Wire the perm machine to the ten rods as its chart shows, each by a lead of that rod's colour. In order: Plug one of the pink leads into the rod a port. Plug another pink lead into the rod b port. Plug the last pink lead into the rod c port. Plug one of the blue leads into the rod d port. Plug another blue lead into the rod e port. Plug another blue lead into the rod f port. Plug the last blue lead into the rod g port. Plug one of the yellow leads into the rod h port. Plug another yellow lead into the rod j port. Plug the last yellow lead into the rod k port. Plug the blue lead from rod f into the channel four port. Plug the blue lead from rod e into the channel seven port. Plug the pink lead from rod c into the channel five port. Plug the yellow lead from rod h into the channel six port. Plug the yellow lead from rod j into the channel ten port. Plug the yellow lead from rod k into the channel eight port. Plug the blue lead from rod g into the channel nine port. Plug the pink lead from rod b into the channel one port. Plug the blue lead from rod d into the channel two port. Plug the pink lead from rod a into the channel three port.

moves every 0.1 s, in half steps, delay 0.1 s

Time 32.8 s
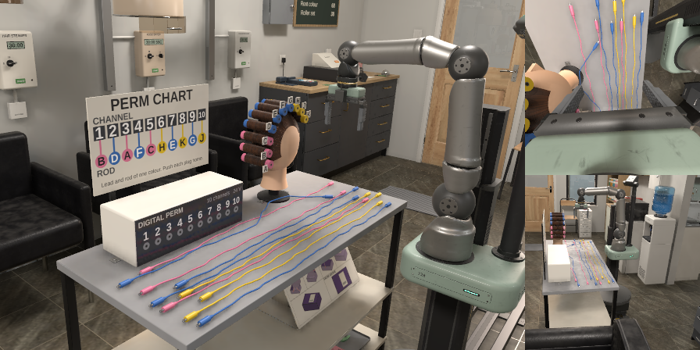C519 R573583632500600500577500436110e641525572

hold
B497500500
B490500500
B479500500
B468500500
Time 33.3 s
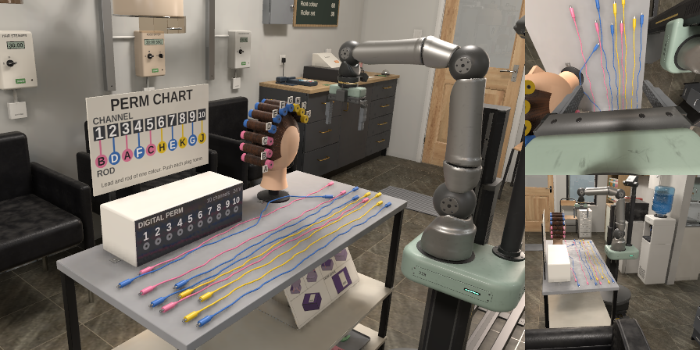C519 R576583635500600500577500436110e644525576

B459500500
B452500500
B445500501
B440500501
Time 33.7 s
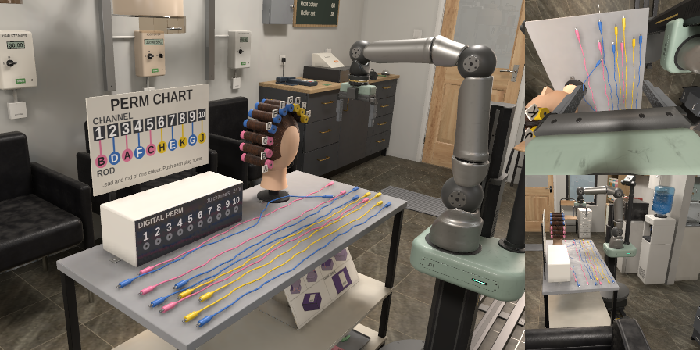C519 R589583651500600500577500436110e657525592

B436500500
B434500500
B434500500
B436500501
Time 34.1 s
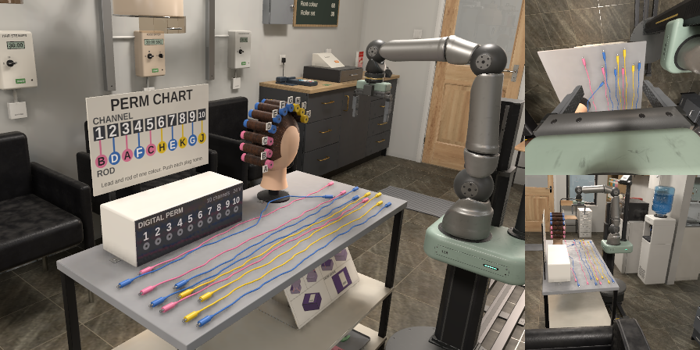C519 R608583674500600500577500436110e676525614

B439500501
B443500500
B449500500
B456500500
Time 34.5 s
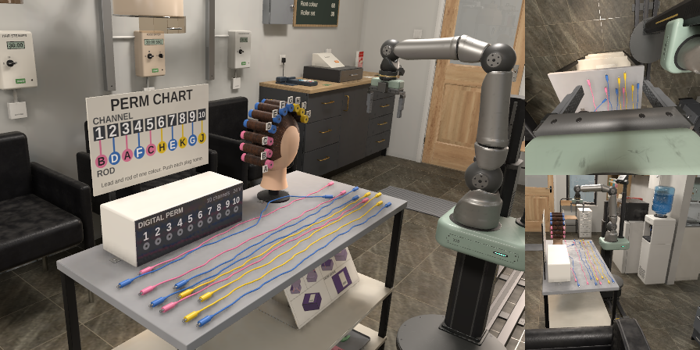C519 R624583694500600500577500436110e692525634

B465500500
B475500500
B485500500
hold
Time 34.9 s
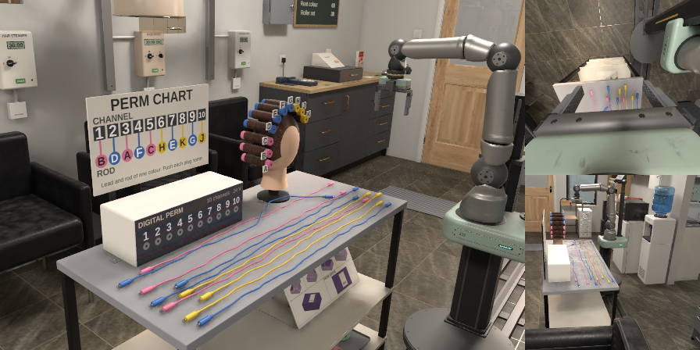C519 R632583703500600500577500436110e700525643

hold
B500500500
R500494500
R500480502e500482500
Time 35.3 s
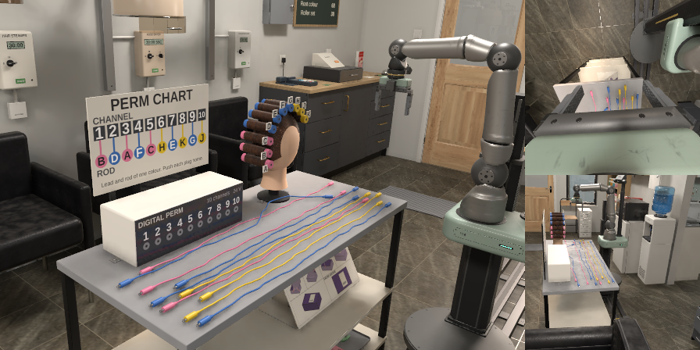C519 R632583703500600500577500436110e700525643

R500464500e500464500
R500456500e500456500
R500458500e500458500
R500466500e500458500
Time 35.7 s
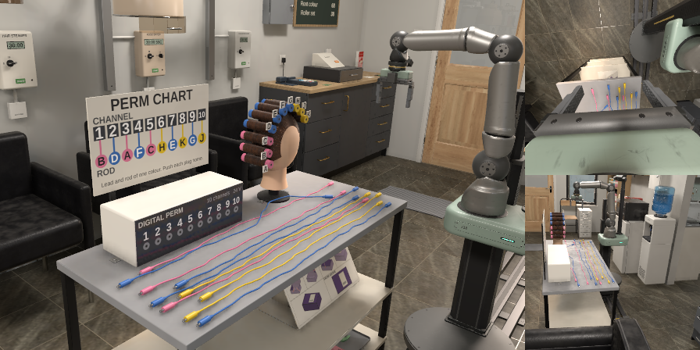C519 R632574703500600500577500436110e700516643

R500480500e500472500
hold
hold
hold
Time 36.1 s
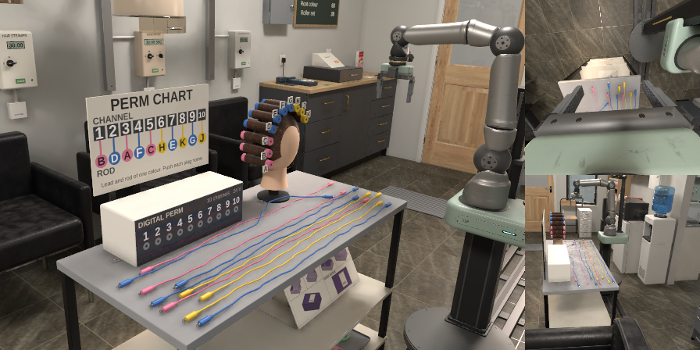C519 R632571703500600500577500436110e700513643

hold
R498502498
R488508488504500497500
R475518474509500492500
R460530458514500489500
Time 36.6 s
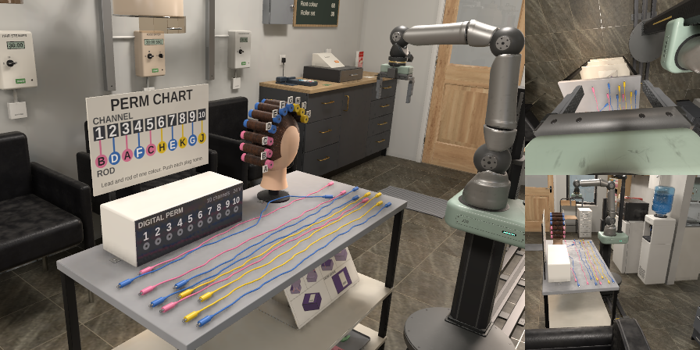C519 R630572701502600502577500436110e699513643

R448540448518500487500
R443544439520500484500
R440546437519500482500
R438546436519500482500
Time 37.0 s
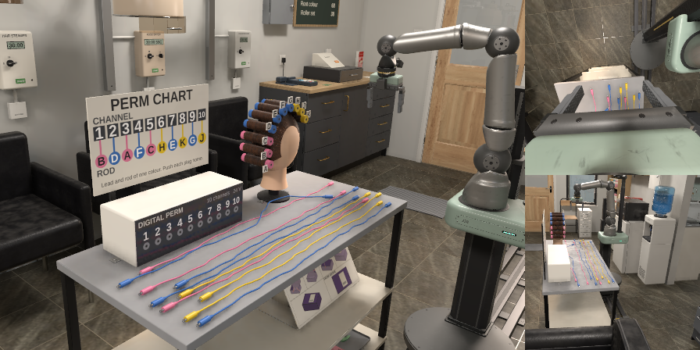C519 R619581689513598516577500436110e692513644

R438548436520500484460
R438548436522500484460
R438546438521500482460
R438546438519500482460
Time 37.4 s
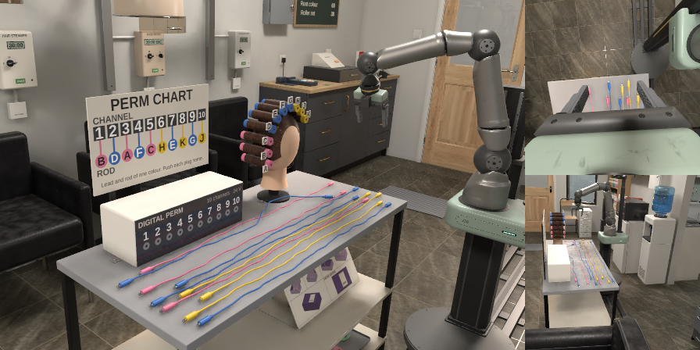C519 R605592675525592531577500436067e674517645

R440546437520500484460
R440548435520500484487
R438548436520500484500e399556481
R441546439520500484500
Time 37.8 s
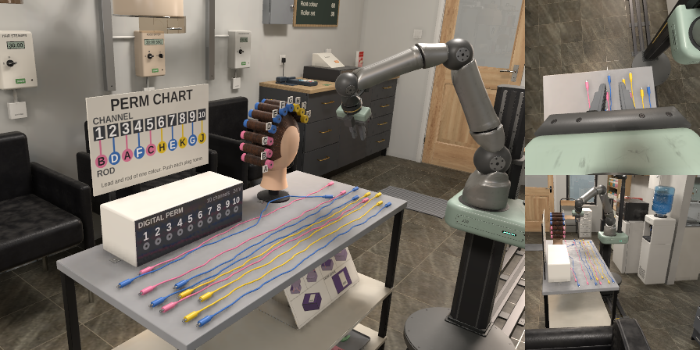C519 R591602661537582544577500436022e653528642

R448542446518498485500
R460532456514498487500
R472522470509500492500
R485512486
